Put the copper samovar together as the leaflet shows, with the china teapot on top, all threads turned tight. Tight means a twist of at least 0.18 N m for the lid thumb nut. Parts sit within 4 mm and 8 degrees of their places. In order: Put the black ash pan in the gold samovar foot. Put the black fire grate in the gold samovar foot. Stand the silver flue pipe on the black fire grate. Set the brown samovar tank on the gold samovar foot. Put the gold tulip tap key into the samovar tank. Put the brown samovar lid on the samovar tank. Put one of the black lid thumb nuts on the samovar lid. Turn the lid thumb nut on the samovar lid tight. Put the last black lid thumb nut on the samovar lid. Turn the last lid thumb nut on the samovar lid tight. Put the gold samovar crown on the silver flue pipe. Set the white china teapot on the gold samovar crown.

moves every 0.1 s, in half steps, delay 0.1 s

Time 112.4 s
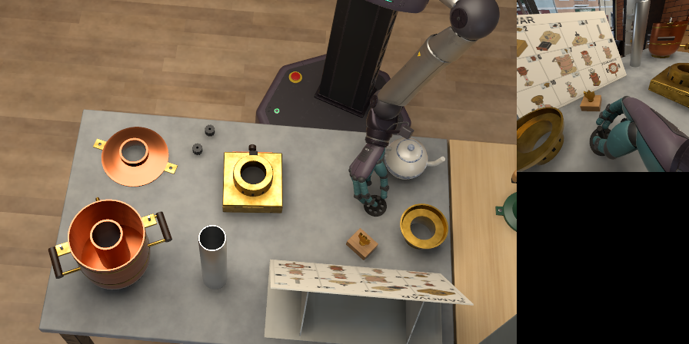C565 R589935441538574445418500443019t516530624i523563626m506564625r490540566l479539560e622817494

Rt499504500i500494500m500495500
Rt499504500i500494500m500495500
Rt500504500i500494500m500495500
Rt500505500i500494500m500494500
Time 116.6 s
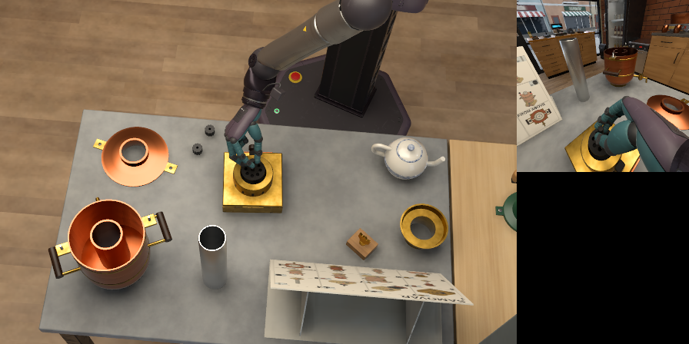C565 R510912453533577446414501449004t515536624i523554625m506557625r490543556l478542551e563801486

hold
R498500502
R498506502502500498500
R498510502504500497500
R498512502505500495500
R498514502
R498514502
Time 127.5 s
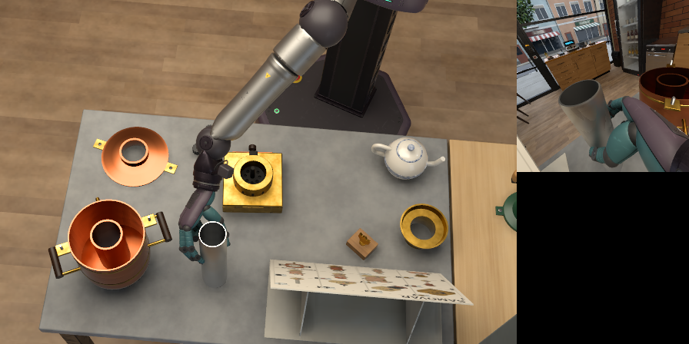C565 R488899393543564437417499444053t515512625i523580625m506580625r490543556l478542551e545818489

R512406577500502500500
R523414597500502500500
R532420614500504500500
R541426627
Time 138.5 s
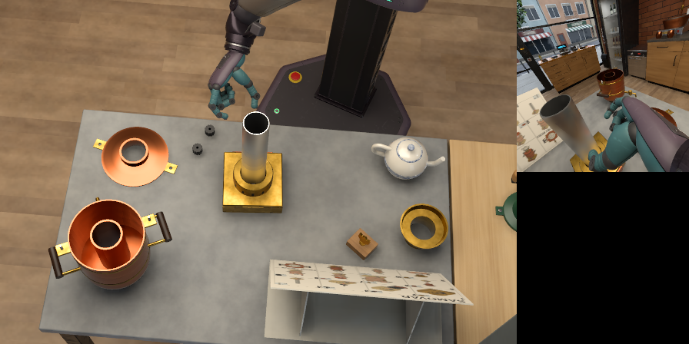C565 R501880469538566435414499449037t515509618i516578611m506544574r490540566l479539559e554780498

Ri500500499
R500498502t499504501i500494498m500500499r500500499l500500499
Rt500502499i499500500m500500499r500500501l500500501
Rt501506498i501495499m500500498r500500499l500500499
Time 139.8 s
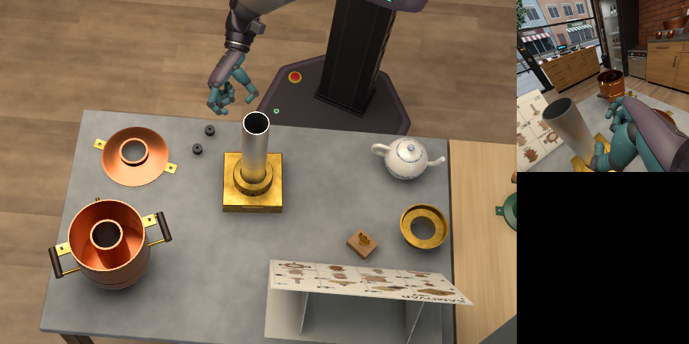C565 R501879469538566435414499449029t516517607i516577608m506544574r490540566l478539560e554779499

B532469500
B540462500
B545457500
B545456501
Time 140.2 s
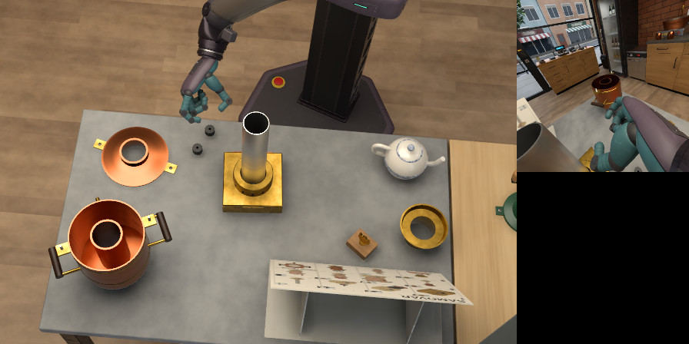C565 R483879463538566435414499449029t516517607i516577608m506544574r490540566l478539560e539779493

B544458501
B539462500
B532469500
B522478500
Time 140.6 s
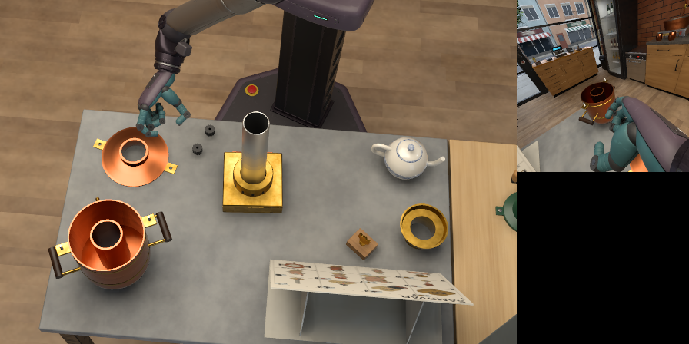C565 R460879454538566435414500449029t516517607i516577608m506544574r490540566l478539560e516779484

B511489500
hold
hold
hold
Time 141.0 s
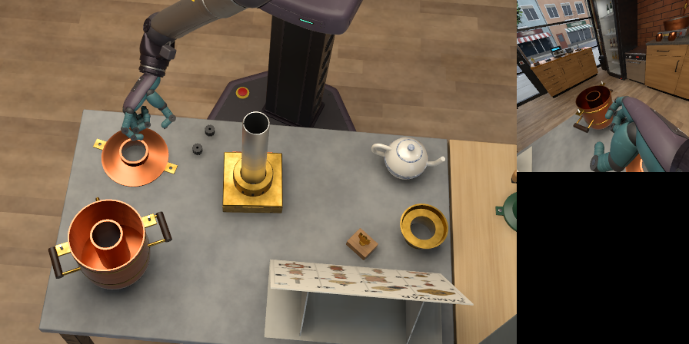C565 R455879452538566435414499449029t516517607i516577608m506544574r490540566l478539560e508779482

hold
hold
hold
hold
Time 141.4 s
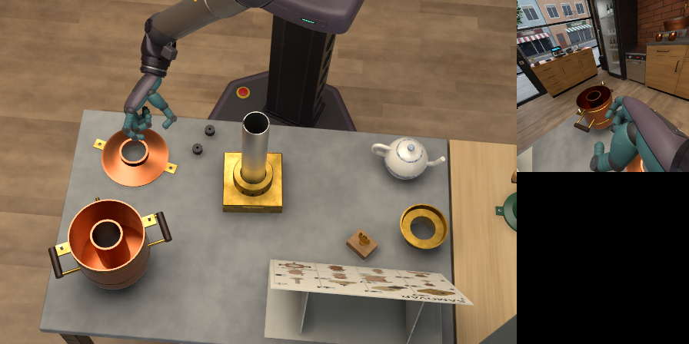C565 R455879452538566435414499449029t516517607i516577608m506544574r490540566l478539560e508779482

Ri501498501m500495499r500495500l502497501
Ri504494503m500498504r500499506l501500505
Ri504494503m499503508r499502508l501501507
Ri503498503m499503509r498502508l498501507
Ri502509503m499504509r498503508l498502507
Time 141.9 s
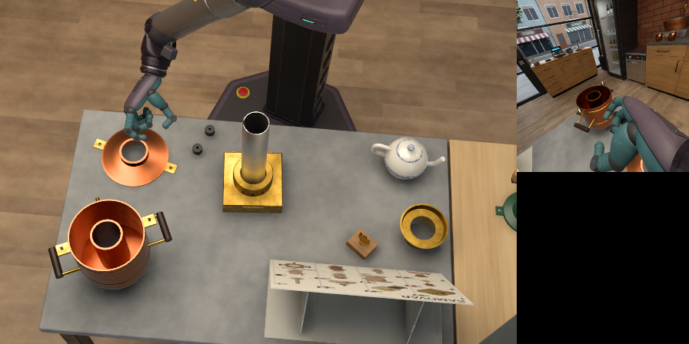C565 R455879452538566435414499449026t516517607i519573610m506542578r490538571l479538564e508779482

Ri501510503m500505509r499503508l498502507
Ri501509502m500505509r500504508l499503507
Ri500506502m500506508r500505508l499504507
Ri500505502m500507508r500505508l500505507
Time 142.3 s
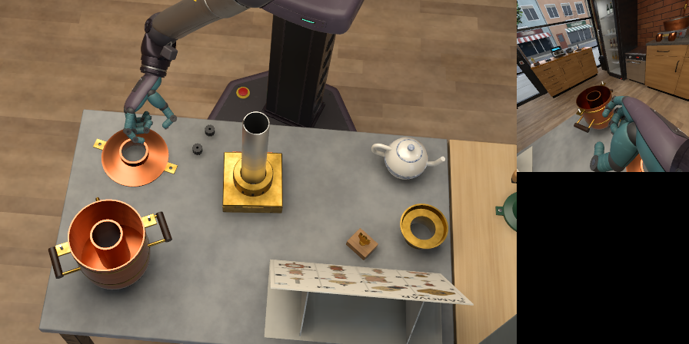C565 R455879452538566435414499449033t516517607i521582614m505548590r488542582l477540573e508779482

Ri500504502m500507508r500506508l500505507
Ri500504502m500508508r500507508l500506506
Ri500504502m500509507r500507507l500506506
Ri500504502m500509507r500508507l498507506
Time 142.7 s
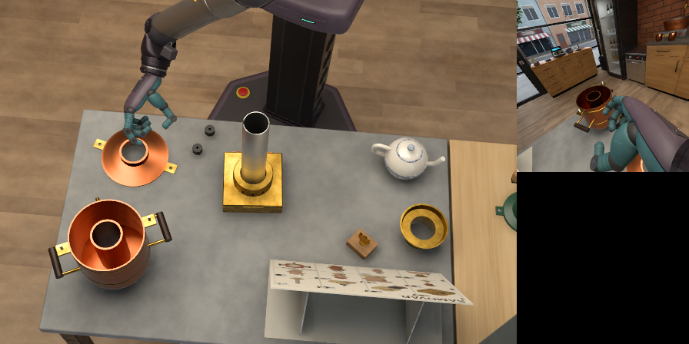C565 R455879452538566435414499449040t516517607i521588617m505556600r488549592l477547582e508779482

Ri500504501m500510506r500509507l500507505
Ri500504501m500511506r500509506l500508505
R502500500500496502500i500504501m499511505r500510506l500508504
R508500490503488504500i500504501m499512504r500510505l500509504
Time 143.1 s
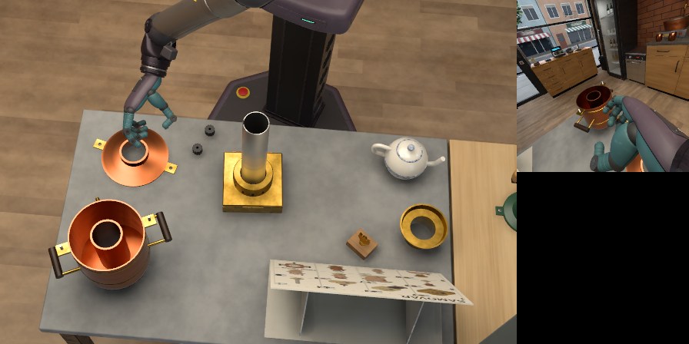C565 R455879452538566435414499449049t516517607i521593619m505568609r488560601l476555589e508779482

R517502481506476509500i500504501m500512504r499511505l499509504e504500499
R529504467509462517500i501504501m500513503r499511504l499509503e506500499
R539506457510446525500i501504501m500513502r499512503l499510503e506498499
R550508449512430534500i500504500m500513501r500512503l499508502e510500496
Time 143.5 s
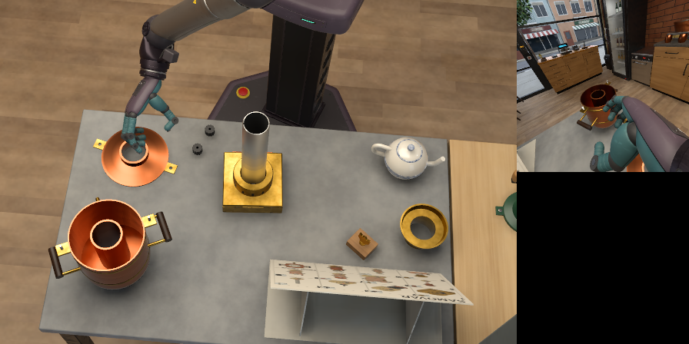C565 R457880450542569440419497441059t516517607i521599620m505584614r488573607l475567594e508779481

R555510446514414542500i500504500m500510501r500511502l499506502e510500496
R560510447515400550500i500504500m500507502r500508502l500505502e511500496
R558510449514390556500i500504500m500505502r500506502l500504502e512498498
R553508454513380565500i500504500m500504502r500505502l500504502e514498498
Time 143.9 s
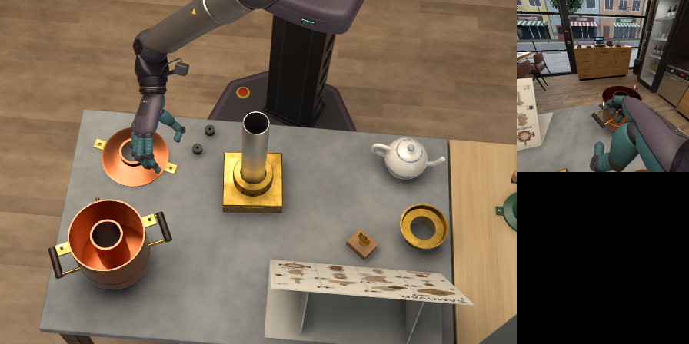C565 R465882442546581464451489414069t516517607i522604620m505598616r487587611l474576597e510779481

R540504461512370569500i500504500m500504502r500504502l499504502e515500495
R524500465509364576500i500504500m500504502r500504502l499504502e515500495
R507492468508360578500i500504499m500504502r500504502l500504501e515500495
R488484468506358578500i500505499m500505501r500504502l500504501e517500495
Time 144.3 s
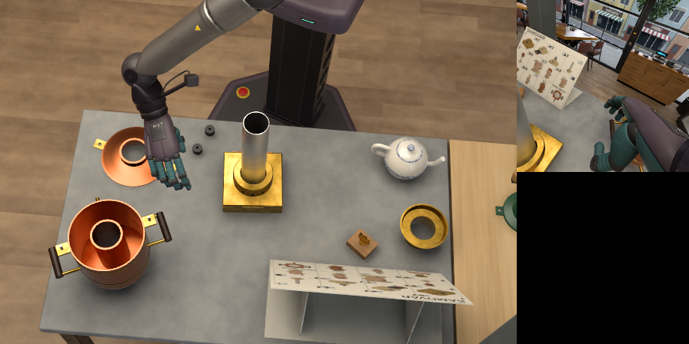C565 R472884437528596495518490402075t516517607i522609620m504603619r487593613l473581600e512779480

R471474464506358578500m500505501r499504501l500504501e517500495
R456462459505362576500i501504499m500505501r499505501l499503501e515500495
R445452453505366574500i501504499m500505501r500505501l499503501e515502495
R440440448506374570500i501504498m500505501r500504501l499504501e516500497
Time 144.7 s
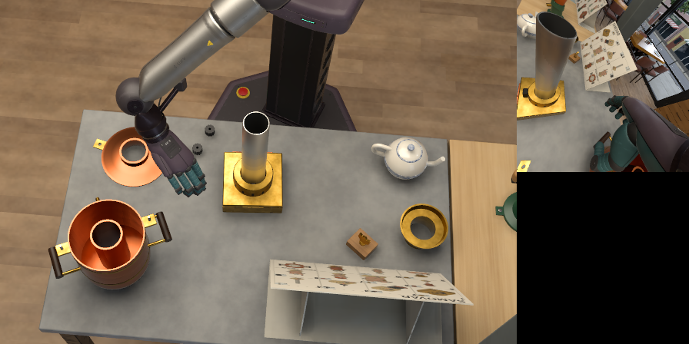C565 R468881432486599503579514441080t516517607i522615619m504610620r487598615l473586601e515778480

R437432444508384566500i500504498m500505500r500504501e514502498
R441426441509396561500i500504498m500505500r500504501l500504500e512500498
R446426445510410555500i500502499m500505500r500504501l500504500e511502496
R454430449511424549500i500502499m500505500r500505500l500504500e511502496
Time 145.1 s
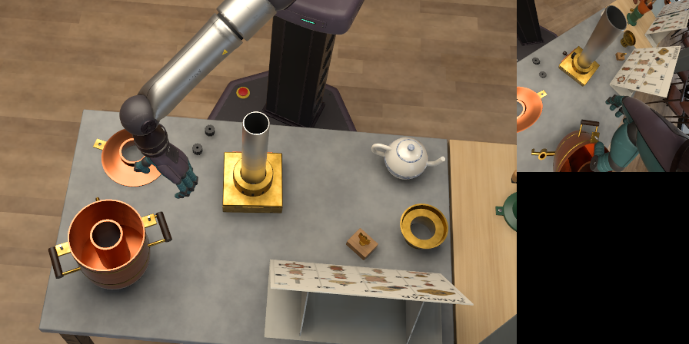C565 R458872422454588486589546498086t516517607i523620617m504616621r487604617l472590602e517778480

R464438458509440539500i500502499m500505500r500505500l499504500e510502496
R472450466508456531500m500505500r500505500l499504500e506502497
R482464477505470519500m500505499r499505500l499504500
R490480488502484512500i500501500m500505499r499505500l500504500
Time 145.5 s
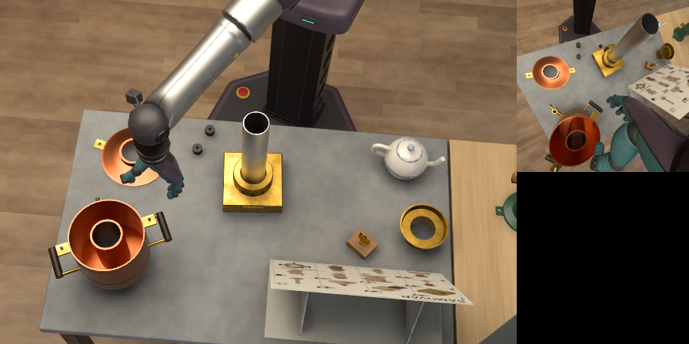C565 R450861414443576470569565532092t516517607i523623615m504624621r487612617l471597602e519778479

R495490497m500504499r499505499l499504499
Rr500505499l499504499
Rr500505499l499504499
Rr500505499l499504499
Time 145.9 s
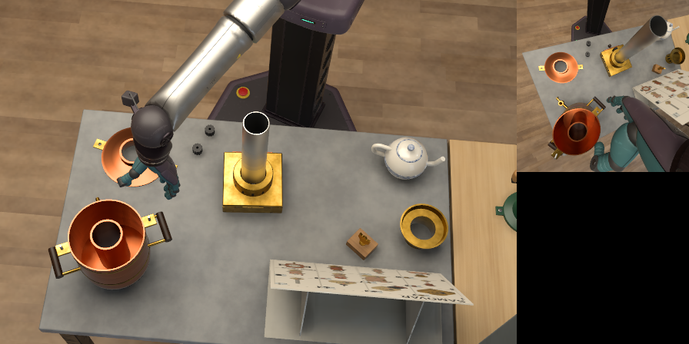C565 R450859412442574468565567536094t516517607i523624615m504628620r486617616l470601601e519778479

Rr500505499l499504499
Rr500504498l499504498
Rl499504498
Rl499505497
R499498506
Rl499504498
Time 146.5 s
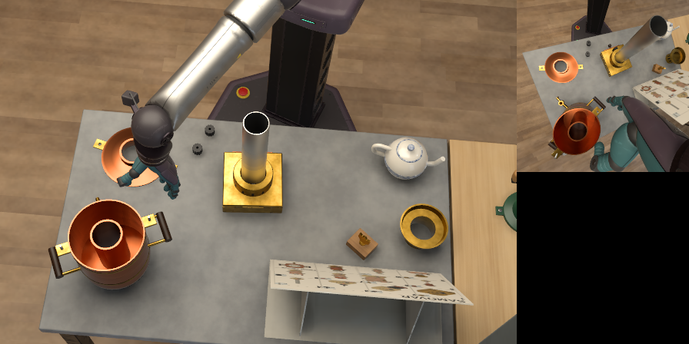C565 R450859412441574468565567536094t516517607i523624615m504629620r486625614l468610598e519778479

hold
hold
hold
R500522502e504518489
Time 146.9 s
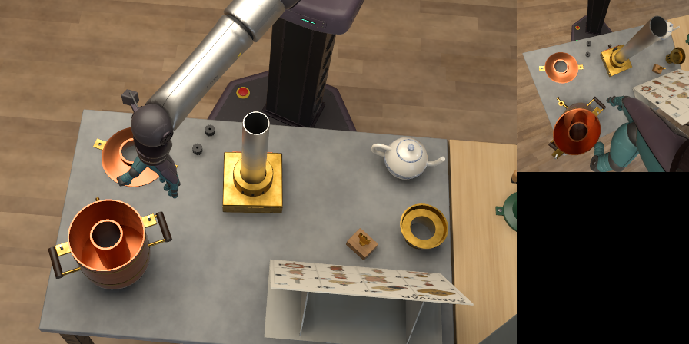C565 R450859413441574468565567536094t516517607i523624615m504629620r486625614l468612597e519778480

R500544502e508532478
R500576502e516552467
R498598502e514560463
R499616504
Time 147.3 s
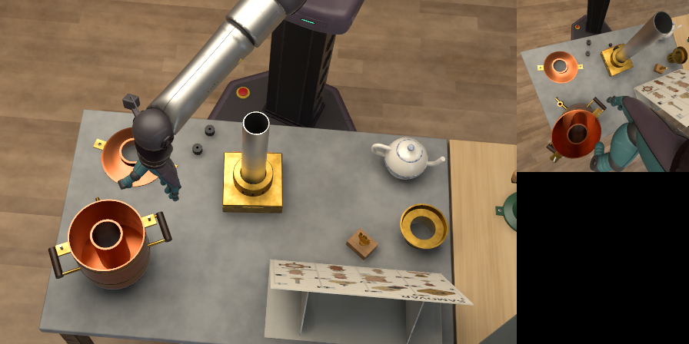C565 R450864412442574468565567536094t516517607i523624615m504629620r486625614l468612597e520781477

R499622504
R496616503
R494606503
R494584503
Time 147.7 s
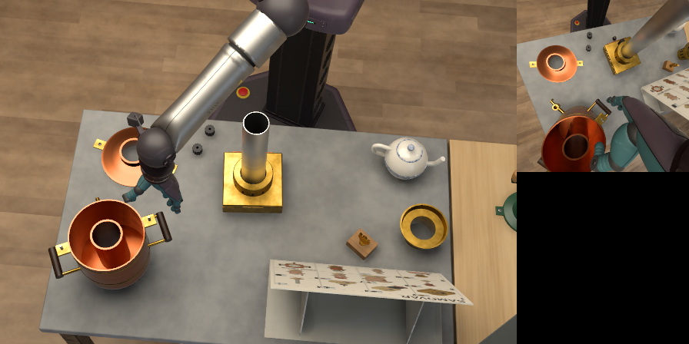C565 R450882412441574468565567536094t516517607i523624615m504629620r486625614l468612597e521790472

R494562503
R496536503500498500500
hold
hold
